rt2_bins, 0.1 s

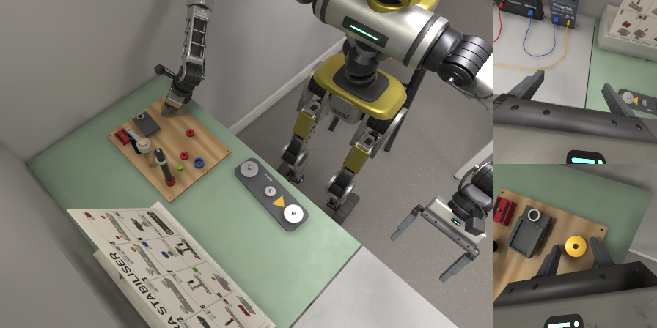R 401 -478 24, 25 -45 -85, -88 -48 0, 56. L 429 383 246, 69 -6 -72, -10 -99 -2, 110. Base. Camera 824 224 1004, -38 -31 -87, -64 77 1

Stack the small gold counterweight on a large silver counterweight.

0 128 128 128 128 128 128 125 128 128 128 128 128 128 0 128 128 128
